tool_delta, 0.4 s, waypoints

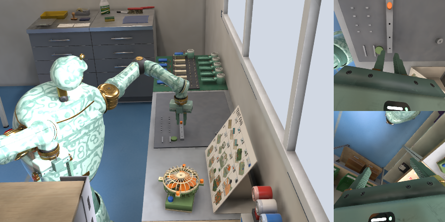R -406 835 965, 0 100 0, 63 0 78, 110. L 41 1010 1612, 0 100 0, 97 0 -23, 24. Base. Camera 1113, -2 50 86, 100 3 0

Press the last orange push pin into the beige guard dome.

R500500500 L604475535500500502500 B500500500
